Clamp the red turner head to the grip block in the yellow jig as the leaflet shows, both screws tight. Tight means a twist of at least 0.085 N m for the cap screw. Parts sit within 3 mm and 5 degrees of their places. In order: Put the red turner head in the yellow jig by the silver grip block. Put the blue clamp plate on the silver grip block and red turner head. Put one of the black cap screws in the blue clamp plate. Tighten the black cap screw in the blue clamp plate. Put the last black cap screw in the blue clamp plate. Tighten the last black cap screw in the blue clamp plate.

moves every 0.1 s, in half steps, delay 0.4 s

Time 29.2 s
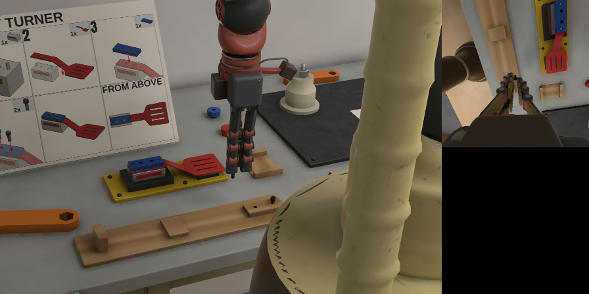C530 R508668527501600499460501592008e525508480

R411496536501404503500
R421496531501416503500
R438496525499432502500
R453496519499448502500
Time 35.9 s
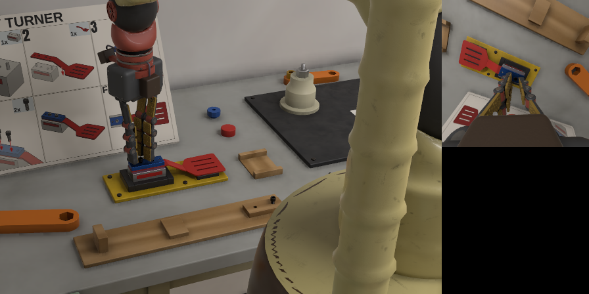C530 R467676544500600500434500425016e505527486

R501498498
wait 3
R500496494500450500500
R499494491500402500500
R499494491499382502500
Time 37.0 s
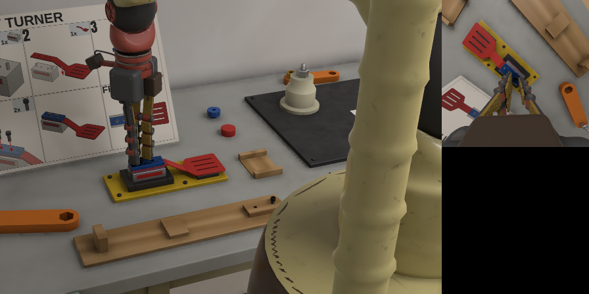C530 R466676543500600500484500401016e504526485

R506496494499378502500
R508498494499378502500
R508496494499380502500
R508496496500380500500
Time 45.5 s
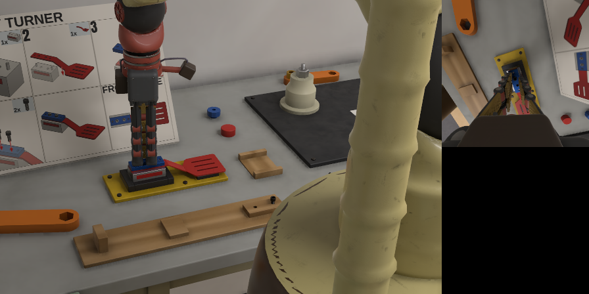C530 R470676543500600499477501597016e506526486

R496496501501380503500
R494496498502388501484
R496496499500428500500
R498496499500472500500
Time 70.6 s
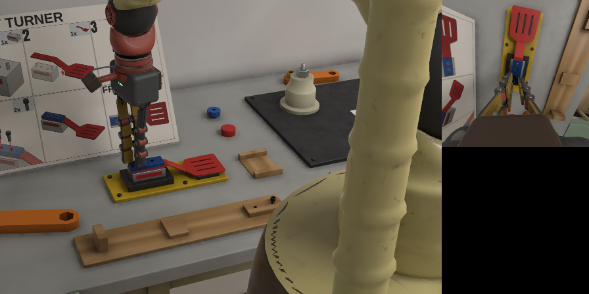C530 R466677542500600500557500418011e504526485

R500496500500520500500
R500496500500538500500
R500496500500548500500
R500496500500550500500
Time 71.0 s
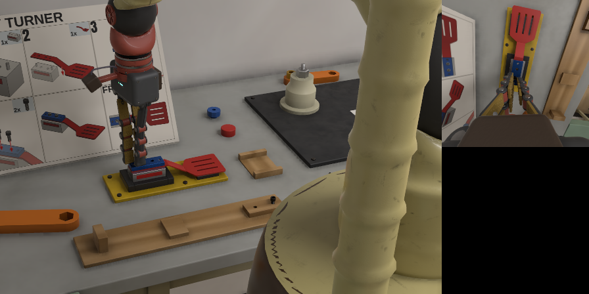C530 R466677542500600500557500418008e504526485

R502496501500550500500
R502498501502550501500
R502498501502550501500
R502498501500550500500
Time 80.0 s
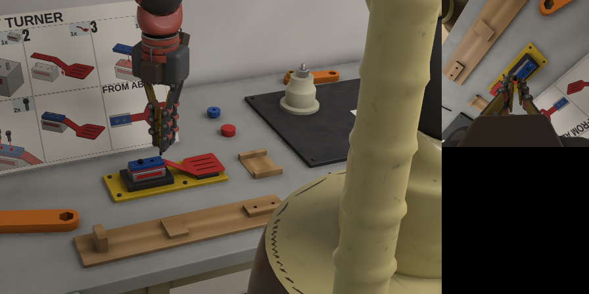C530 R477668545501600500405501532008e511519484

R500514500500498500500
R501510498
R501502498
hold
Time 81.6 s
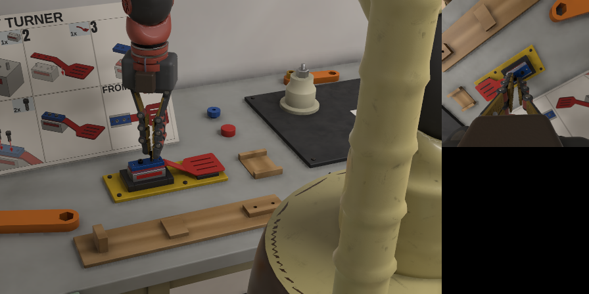C530 R473674546501600500401501513008e508525486

hold
hold
R503498499500532500500
R505498498500566500500
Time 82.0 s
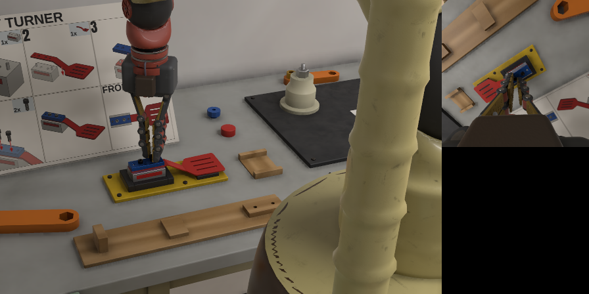C530 R473676546500600500401501513008e508526487

R505498498500580500500
R506498496501578498500
R506498496501578498500
R506498496500574500515
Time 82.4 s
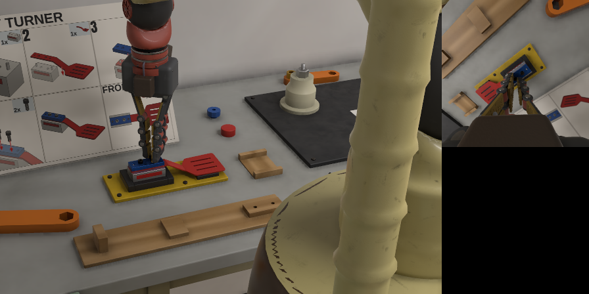C530 R473676546500600500404500528008e508526487

R504498495500546500509
R503498497500516500500
hold
R501498498500500500500
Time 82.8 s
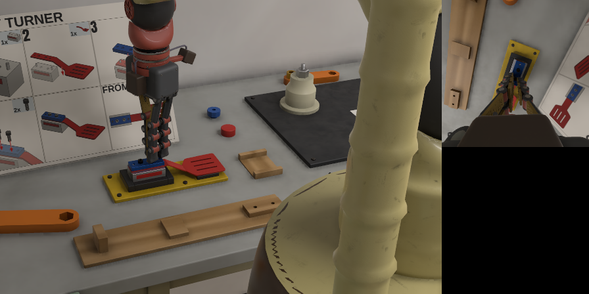C530 R474676546500600499440500580008e509526487

R501498498
hold
hold
hold
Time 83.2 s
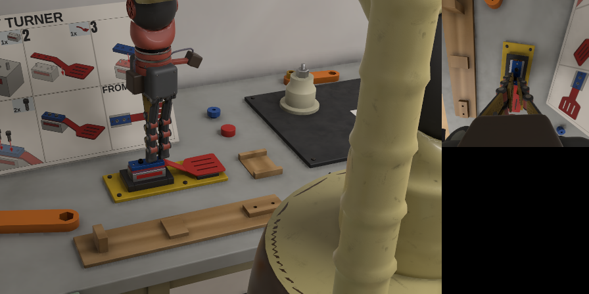C530 R474676546500600499446500584015e509526487

hold
R501486498
R501478498
R501478498
R503486497500492500507
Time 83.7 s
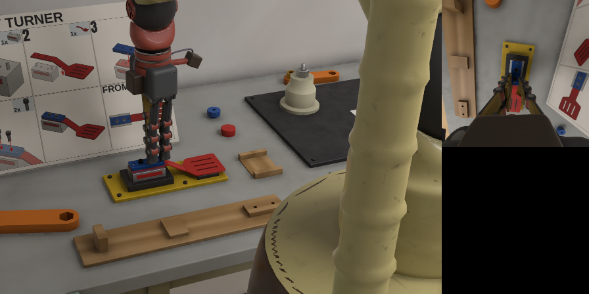C530 R474676546500600499446500584017e509526487

R504492499500454500500
R506496500500410500500
R509498499500388500500
R513500498500386500500
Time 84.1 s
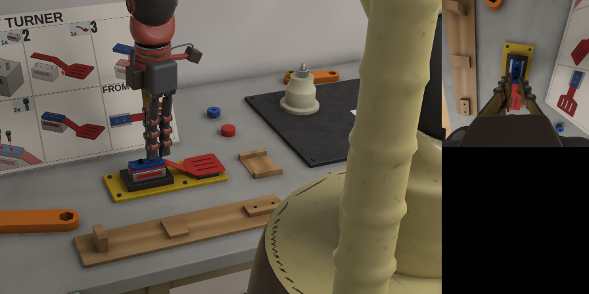C530 R474673546500600500446500584017e509524486

R511498498500386500500
R510498497499392502500
R505504498499430502500
R503510497500482500500
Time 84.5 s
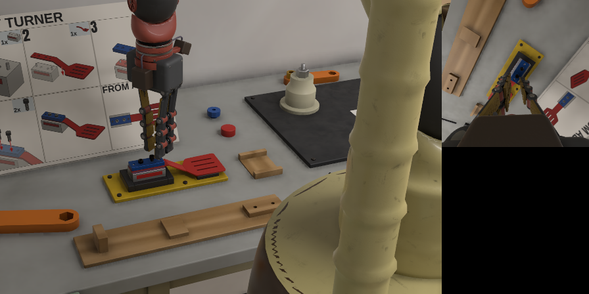C530 R476673546500600500410501544024e510523486

R501506492501546498500
R501502485501594498500
R498502482500618500500
R496502482500622500500
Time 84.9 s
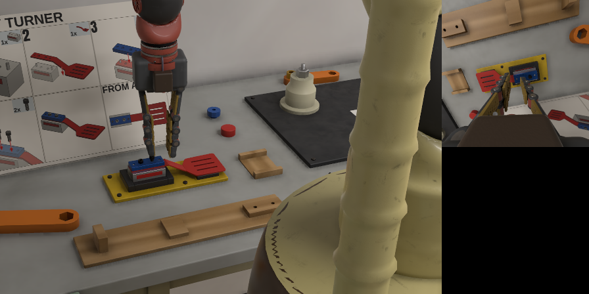C530 R477674546500600500404500474024e511524487

R493502485501622498500
R490502486501622498500
R487502489498624499500
R486502491498624499500
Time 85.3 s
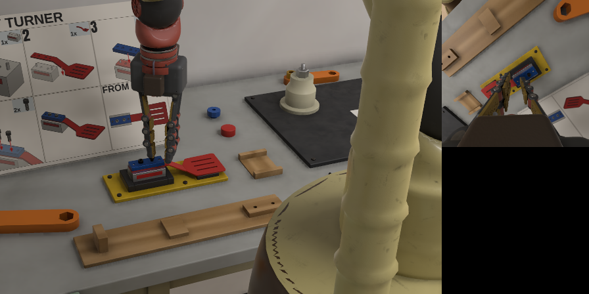C530 R477674544500600500404500528024e510523486

R485502495498622499500
R484502497500622500500
R485502501500622500500
R485502505499622502500
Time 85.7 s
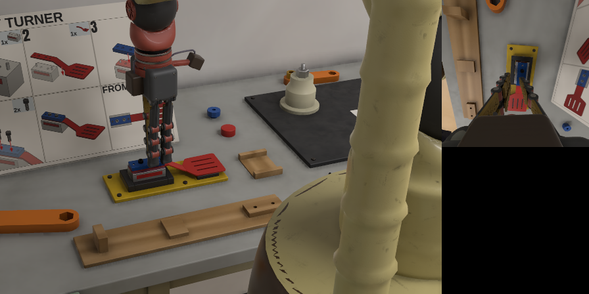C530 R475674541500600500461500592024e509523484

R488502509499622502500
R492502512499622502500
R495502513500622500500
R499502515502622501500
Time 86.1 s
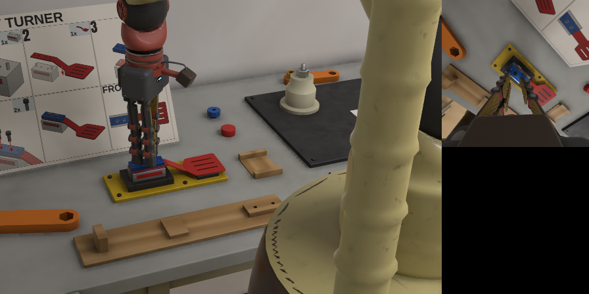C530 R471674542501600500556500583024e507524484

R503502516502622501500
R507502515502622501500
R510502514502624501500
R513502511502624501500
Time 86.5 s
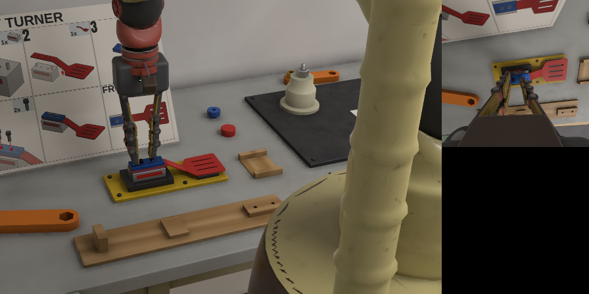C530 R469674545501600499599499510024e506526486

R516502508503622499500
R520502505503622499500
R521502501503622499500
R520502497503622499500
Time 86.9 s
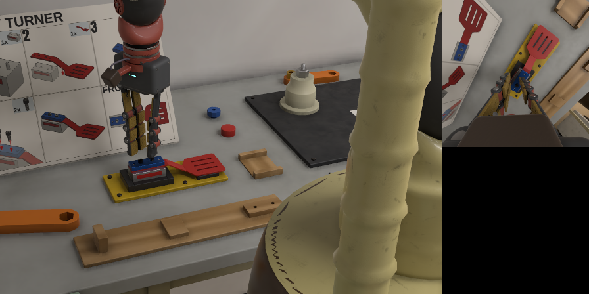C530 R470674548500600499578500437024e507527487

R520502492501622498500
R517502489501614498500
R512496491501574498500
R504490495501520498500
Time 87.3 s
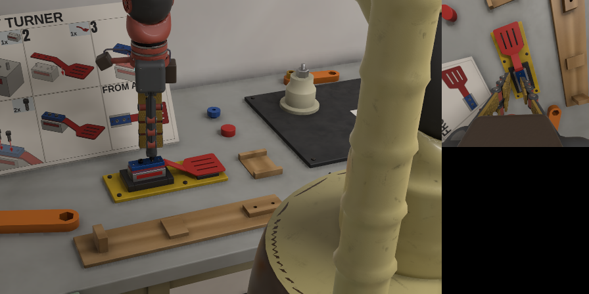C530 R473674549500600500501500400024e509527488

R496488501501456498500
R488490504500408500500
R484494503500384500500
R485496501500380500500
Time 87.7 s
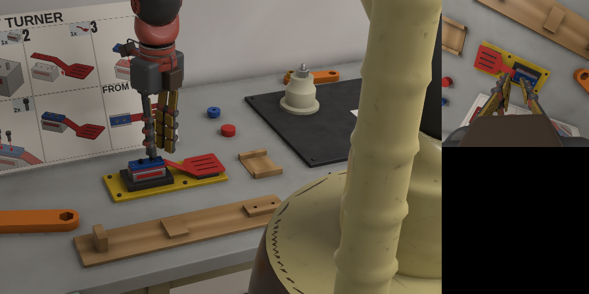C530 R476674548499600500433500426024e510525488

R484496497500380500500
R486496493499380502500
R487496489499380502500
R488496487499380502500
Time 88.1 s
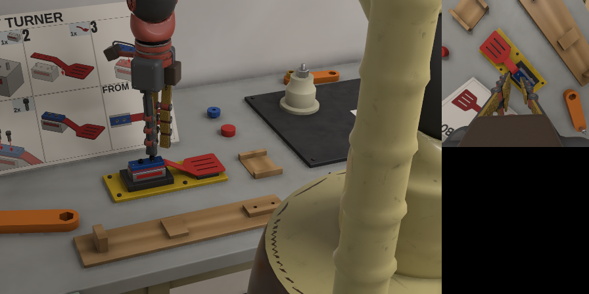C530 R474673549500600500481500402024e509525487

R491498484499380502500
R494498481500380500500
R498496480500380500500
R502496482499380502500
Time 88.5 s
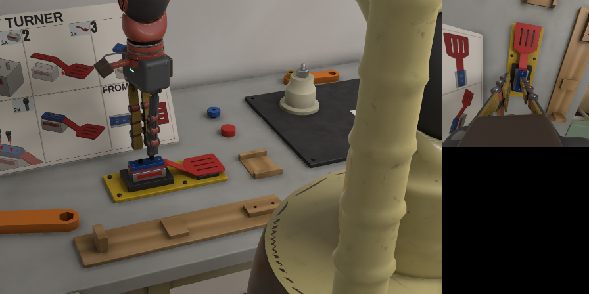C530 R470673548500600500572500430024e507526486

R507496481499380502500
R510496482500380500500
R513496488500378500500
R515498488500378500500
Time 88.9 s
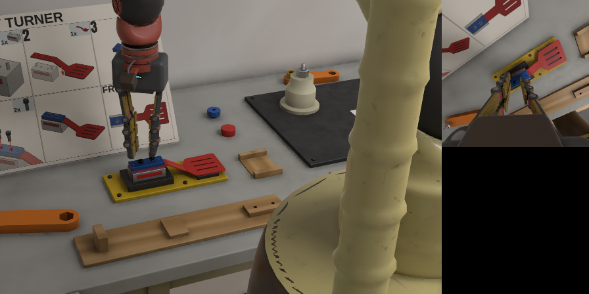C530 R469673545500600500600500500024e506525485

R518498491499380502500
R518496496499380502500
R519496500500380500500
R516496502500380500500
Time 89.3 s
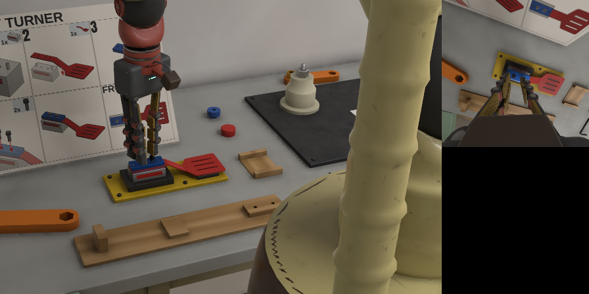C530 R471673542500600500563500578024e507523484

R515498505500380500500
R514498509500380500500
R513498511500380500500
R508496513500380500500
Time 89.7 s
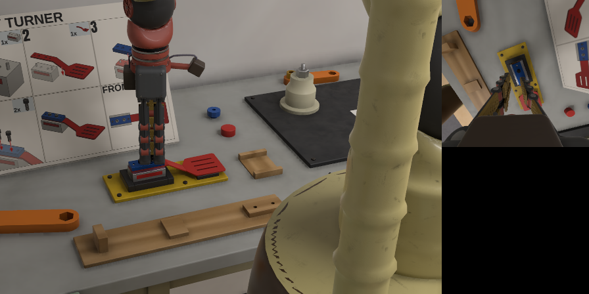C530 R475673541500600500470500595024e509522484

R504496514499380502500
R502494513499386502500
R501496509500428500500
hold
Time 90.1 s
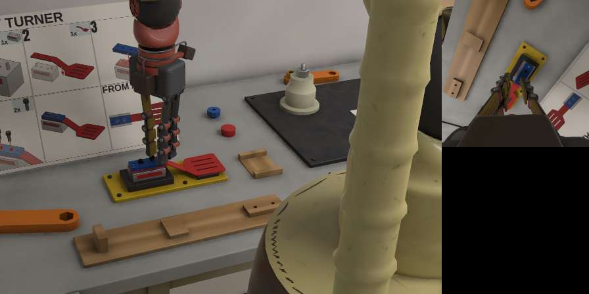C530 R477673543500600500407501537024e511523485

R499498496500496500500
R499496496
hold
hold
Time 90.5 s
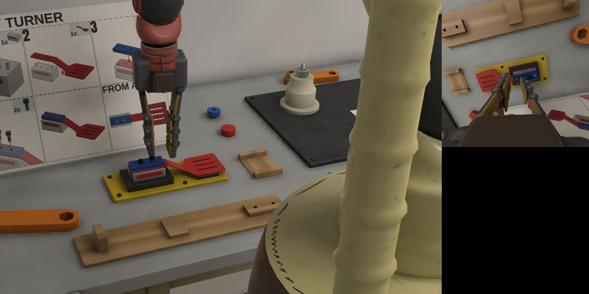C530 R477673546500600500403500475024e511523486

R501504498
R501508498502508501500
R503506492502550501500
R503502486500594500500
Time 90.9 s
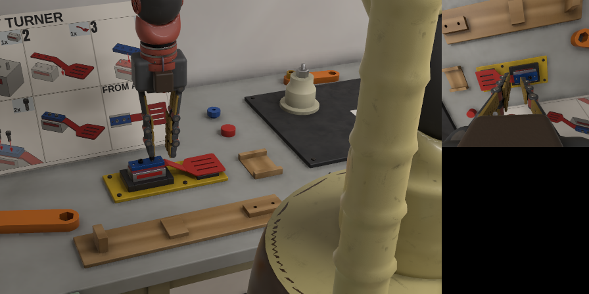C530 R477673546501600500404500473024e511523486

R500504483501616498500
R496504482501620498500
R491504482499622497500
R491502484498622499500
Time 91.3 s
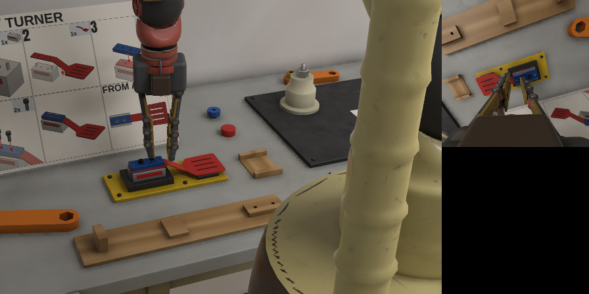C530 R477674545500600500400500496024e511524486

R488502487498622499500
R487502489498622499500
R486502493498622499500
R484502497500622500500
